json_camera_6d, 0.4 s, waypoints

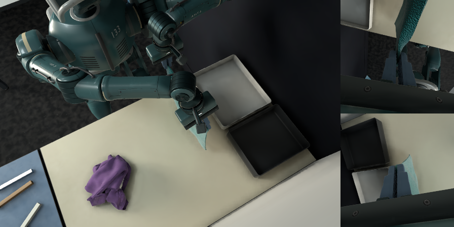R 111 40 772, 38 51 77, -83 55 5, 3. L -12 -176 883, 6 32 95, -88 46 -10, 6. Base. Camera 1807, -2 -40 -92
{"right": {"position": [0.111, 0.040, 0.772], "rotation": [0.400, 0.663, -0.632, -0.835, 0.548, 0.046], "gripper": 0.003}, "left": {"position": [-0.012, -0.176, 0.883], "rotation": [0.468, 0.828, -0.307, -0.882, 0.460, -0.103], "gripper": 0.006}, "base": [0.000, 0.000, 0.000]}

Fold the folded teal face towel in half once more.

{"right": {"position": [0.111, 0.040, 0.771], "rotation": [0.399, 0.663, -0.633, -0.835, 0.548, 0.048], "gripper": 0.000}, "left": {"position": [-0.012, -0.176, 0.883], "rotation": [0.469, 0.828, -0.307, -0.882, 0.461, -0.103], "gripper": 0.007}, "base": [0.000, 0.000, 0.000]}
